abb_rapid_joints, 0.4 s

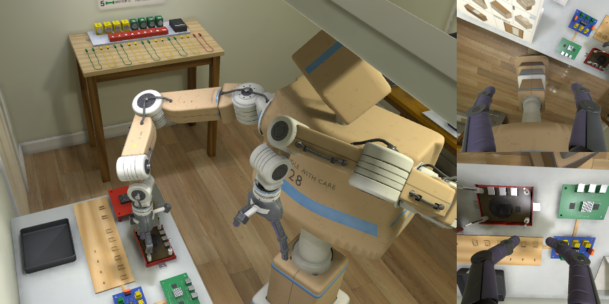R joints 71 60 -92 99 -72 -13 62, 336 -403 947, 1 0 -100, 42 91 0, 43, tips 0 -30 146, 0 30 146. L joints 129 -12 -95 91 -75 37 -74, 283 -21 1233, 0 0 -100, 0 -100 0, 126, tips 0 75 146, 0 -74 147. Torso joints 664. Base. Camera 925 390 2095, -60 -50 -62, -66 75 5
T_ROB_R: MoveAbsJ [70.5,59.5,-92.4,99.2,-72.0,-13.4,62.4], vmax, fine, tool0;
T_ROB_R: g_MoveTo 43.3;
T_ROB_R: Set_thumb [0.0,-30.3,145.7];
T_ROB_R: Set_index [0.0,29.6,146.5];
T_ROB_L: MoveAbsJ [128.8,-11.9,-95.1,91.0,-74.7,37.4,-73.7], vmax, fine, tool0;
T_ROB_L: g_MoveTo 126.1;
T_ROB_L: Set_thumb [0.0,74.6,146.0];
T_ROB_L: Set_index [0.0,-74.0,146.6];
Set_torso [663.6];
Set_base [0.0,0.0,0.0];

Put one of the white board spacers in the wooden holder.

T_ROB_R: MoveAbsJ [69.6,63.3,-92.3,102.3,-71.5,-13.4,61.7], vmax, fine, tool0;
T_ROB_R: g_MoveTo 43.5;
T_ROB_R: Set_thumb [0.0,-30.4,145.7];
T_ROB_R: Set_index [0.0,29.8,146.5];
T_ROB_L: MoveAbsJ [128.7,-11.8,-95.2,91.0,-74.7,37.4,-73.8], vmax, fine, tool0;
Set_base [-0.1,0.0,0.0];
